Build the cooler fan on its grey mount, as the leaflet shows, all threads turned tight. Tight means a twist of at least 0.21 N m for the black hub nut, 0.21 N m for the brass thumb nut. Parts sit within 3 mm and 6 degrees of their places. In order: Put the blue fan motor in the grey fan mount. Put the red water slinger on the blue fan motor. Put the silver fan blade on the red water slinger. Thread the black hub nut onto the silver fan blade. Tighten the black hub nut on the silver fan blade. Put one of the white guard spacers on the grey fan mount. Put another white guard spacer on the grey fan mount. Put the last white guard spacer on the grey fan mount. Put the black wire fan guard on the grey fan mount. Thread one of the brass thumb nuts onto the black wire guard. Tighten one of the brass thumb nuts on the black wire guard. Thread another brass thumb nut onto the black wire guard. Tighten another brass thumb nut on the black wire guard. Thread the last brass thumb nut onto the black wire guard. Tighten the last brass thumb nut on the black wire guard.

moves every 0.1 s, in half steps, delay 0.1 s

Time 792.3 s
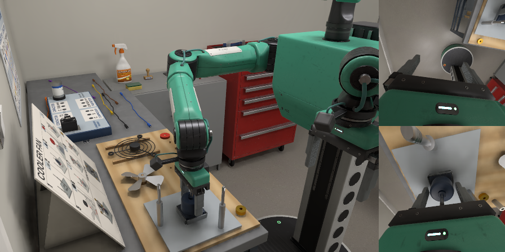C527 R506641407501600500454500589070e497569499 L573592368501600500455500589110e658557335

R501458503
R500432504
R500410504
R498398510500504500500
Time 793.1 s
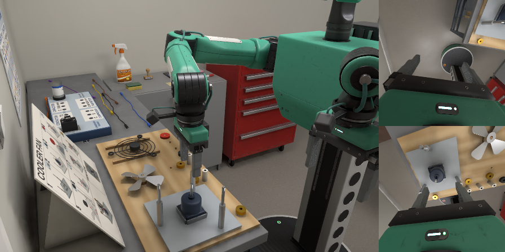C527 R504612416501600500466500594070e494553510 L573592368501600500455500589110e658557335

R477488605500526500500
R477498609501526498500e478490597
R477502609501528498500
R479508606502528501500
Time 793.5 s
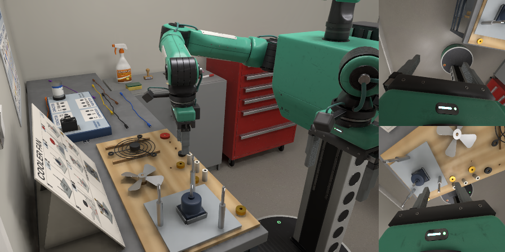C527 R498610437501600499485501599067e489550531 L573592368501600500455500589110e658557335

R479516606502528501500
R478524606501528498500
R477530605501530498497
R477534603502530501500e506516595
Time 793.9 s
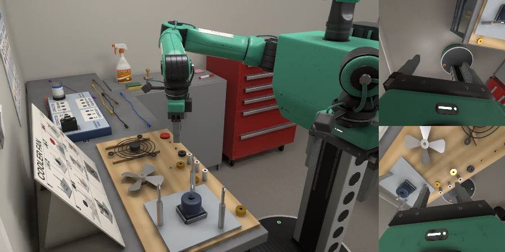C527 R492616462501600500509500600064e488553553 L573592368501600500455500589110e658557335

R479536599502528501500e512514593
R478536601500528500500e517518591
R480536602500528500500e522522595
R480536602500528500500e526524590
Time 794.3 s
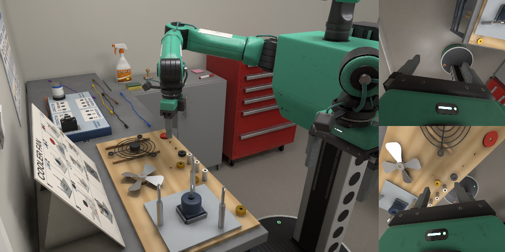C527 R488624483501600499530500596064e491557574 L573592368501600500455500589110e658557335

R478536601500528500497e531522588
R478536601502528501500
R478534601502528501500
R479534599500528500500
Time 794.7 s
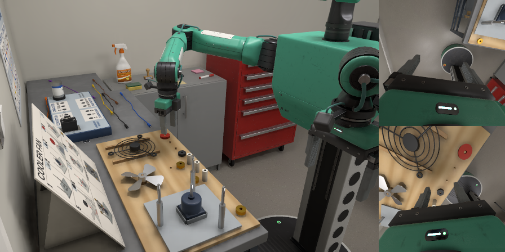C527 R483631501500600500546500589061e499562593 L573592368501600500455500589110e658557335

R480536598500528500500
R481538594502526501500
R485536580502522501497e539512553
R490536552500516500500e524508531
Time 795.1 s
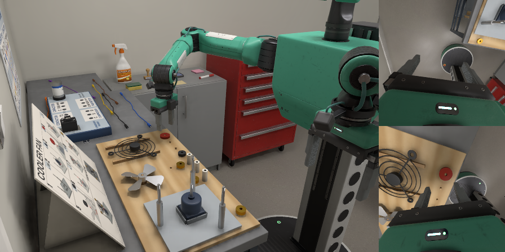C527 R478640522500600500563500577058e508566607 L573592368501600500455500589110e658557335

R495528524
R499516508
hold
hold
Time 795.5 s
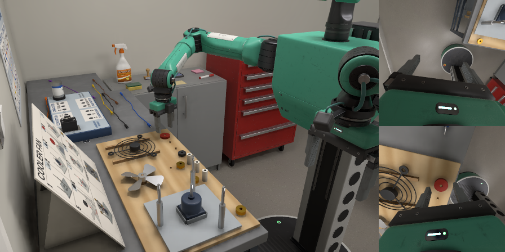C527 R478643524501600500565500576058e510567609 L573592368501600500455500589110e658557335

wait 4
R503500499
R503500497
hold
hold
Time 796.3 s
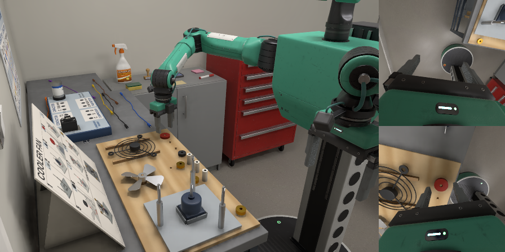C527 R478643523501600500565500576058e510567609 L573592368501600500455500589110e658557335

R502500501
R503512497
R503526493
R502534494
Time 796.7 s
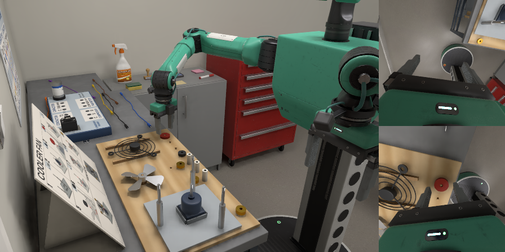C527 R478646522501600500565500576058e509568608 L573592368501600500455500589110e658557335

R501530498
R502518501
hold
hold
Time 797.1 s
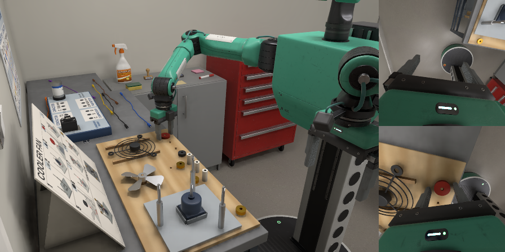C527 R478651522501600500565500576058e508569607 L573592368501600500455500589110e658557335

R502498501499502502460
R502498501499502502460
R502498501500500500460
R502498501500500500490
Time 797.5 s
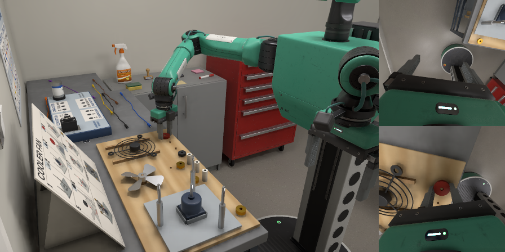C527 R478651522500600499565500576039e508569607 L573592368501600500455500589110e658557335

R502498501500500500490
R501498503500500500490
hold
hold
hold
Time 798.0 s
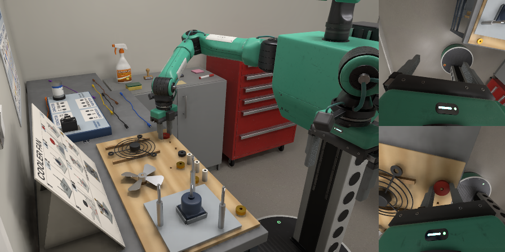C527 R478651522500600499565500576039e508569607 L573592368501600500455500589110e658557335

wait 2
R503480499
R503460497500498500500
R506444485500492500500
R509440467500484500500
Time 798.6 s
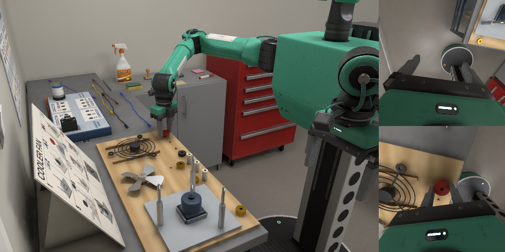C527 R479642520500600499562500578040e508568607 L573592368501600500455500589110e658557335

R515444437502478501500e465474453
R523452412500476500500e454472434
R526458400500474500500e449476419
R526460400500472500500e452482416
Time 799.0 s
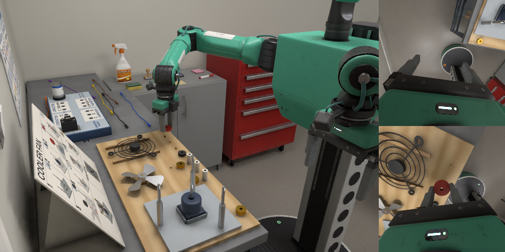C527 R483633501500600500547500588039e500563595 L573592368501600500455500589110e658557335

R526460400500470500500e455478408
R526460400500470500500e461476406
R526460400498470499500
R526460400498470499500
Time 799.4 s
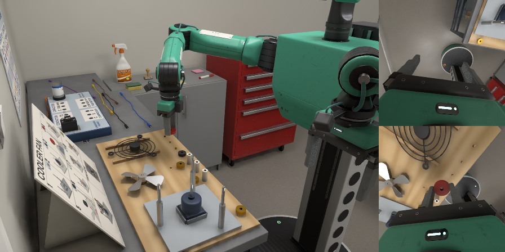C527 R488625483500600500529500596039e492558576 L573592368501600500455500589110e658557335

R525460402500470500500
R526460400500470500500
R526462400499470502500e488478398
R526462400497470501500e493478400
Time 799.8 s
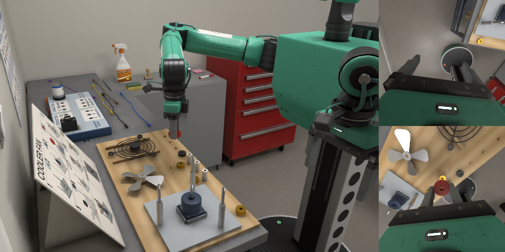C527 R494617459500600501504499600039e488554554 L573592368501600500455500589110e658557335

R526464400498470499500e498482398
R526466400498470499500
R524474398500468500500
R524484398500470500500
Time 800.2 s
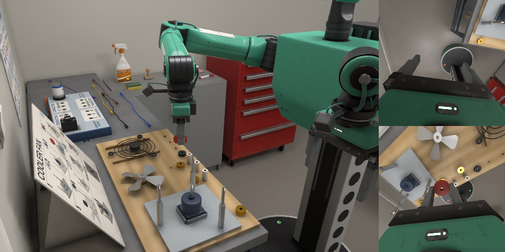C527 R498611439500600501484500599039e489550533 L573592368501600500455500589110e658557335

R527492397499472502500
R527498397497472501500
R526506400498472499500
R522516410498472499500
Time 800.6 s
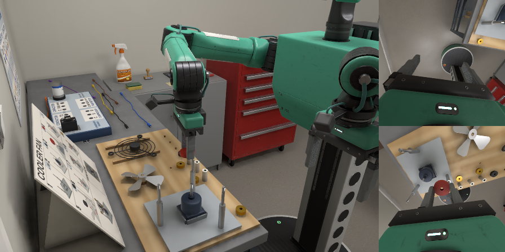C527 R504611417501600501464500593039e494552510 L573592368501600500455500589110e658557335

R516530433499478502500
R510542461499486502500
R503538486497494501500
R502526501
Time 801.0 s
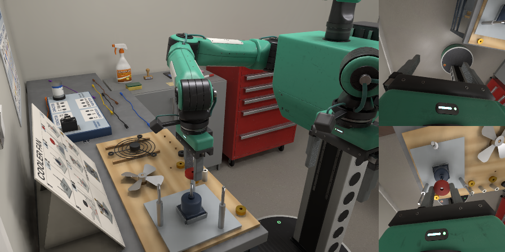C527 R507618407500600501453500588039e498557500 L573592368501600500455500589110e658557335

R500516504
R501512503
hold
R501500503
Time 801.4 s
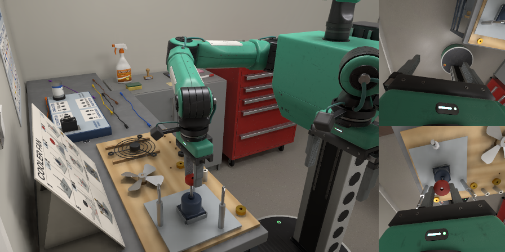C527 R507621407500600500453500589039e497559500 L573592368501600500455500589110e658557335

hold
hold
hold
hold
R500498504
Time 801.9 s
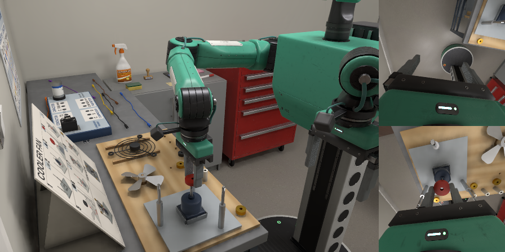C527 R507621407500600500454500589039e497559500 L573592368501600500455500589110e658557335

hold
hold
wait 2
R498500504
R497502503
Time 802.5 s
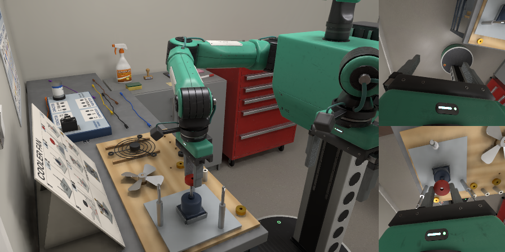C527 R506621407500600500454500589039e497559501 L573592368501600500455500589110e658557335

R498504504
R501504503
R501506503
R501508503
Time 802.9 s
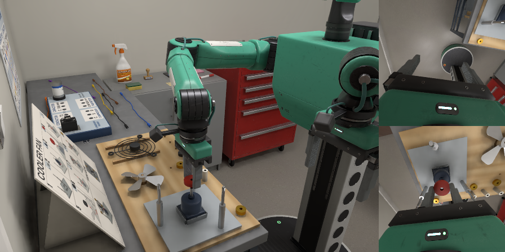C527 R506623407500600500454500589039e497560500 L573592368501600500455500589110e658557335

R501510503
R501510503
R501510503
R500510504
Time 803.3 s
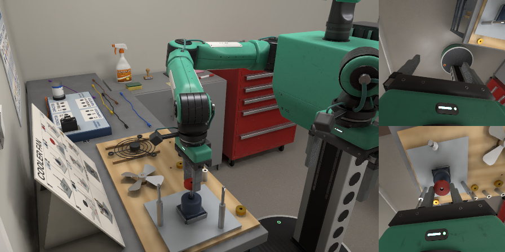C527 R506625407500600500454500589039e497561500 L573592368501600500455500589110e658557335

R500510504
R501510503
R501510503
R501512503e502504494
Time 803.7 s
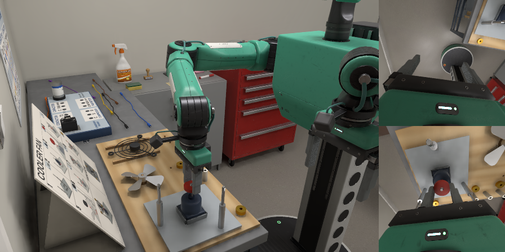C527 R506627407500600500454500589039e497562500 L573592368501600500455500589110e658557335

R501512503e502504494
R501508503e502504494
R501508503
R501508503
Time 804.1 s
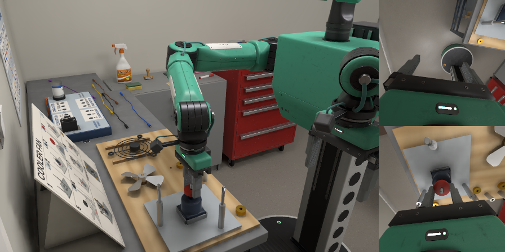C527 R506630407500600500454500589039e497563500 L573592368501600500455500589110e658557335

R501510503
R501510503
R500510504
R500510504
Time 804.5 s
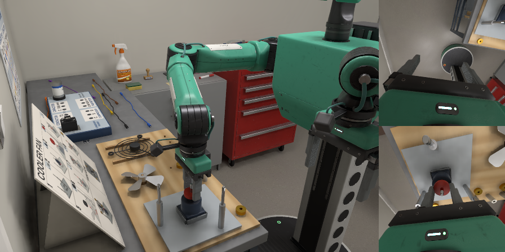C527 R506632407500600500454500589039e497564500 L573592368501600500455500589110e658557335

hold
hold
R501500503501500498517
hold
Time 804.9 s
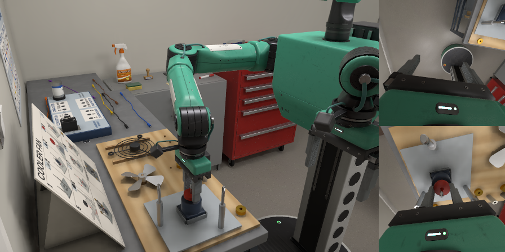C527 R506633407501600500454500589050e497564500 L573592368501600500455500589110e658557335

hold
R501498503
R501494503
R501480503
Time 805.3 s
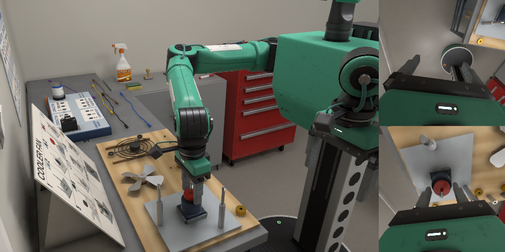C527 R506633407501600500454500589056e497565500 L573592368501600500455500589110e658557335

R501460503
R496436509
R486422518500498500497
R463440539500490500500
